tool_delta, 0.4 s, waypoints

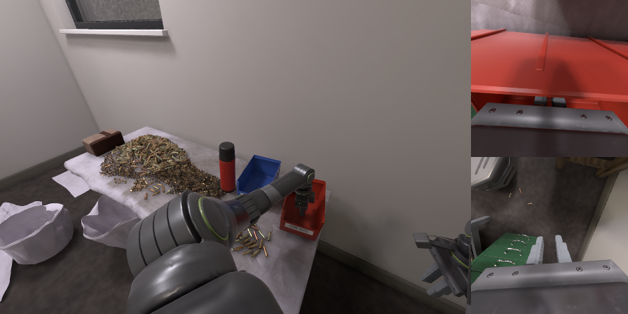R 482 524 194, 0 100 0, 29 0 96, 22. L 291 664 528, 17 98 -7, 39 0 92, 8. Camera 692, 0 57 82, 100 0 0

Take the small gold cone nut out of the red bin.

R500500500 L511494502501501500492
